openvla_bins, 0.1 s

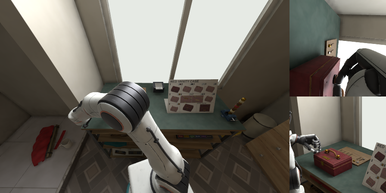R -218 81 777, 74 20 64, -39 -64 66, 0, tips 25 53 154, 27 79 157, 9 64 89, -14 61 79, -31 59 72. Base. Camera 708, 0 -74 -67

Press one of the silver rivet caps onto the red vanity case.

129 129 132 128 130 126 0 128 128 128 128 128 128 128 128 128 128 128 128 128 128 128 128 128 128
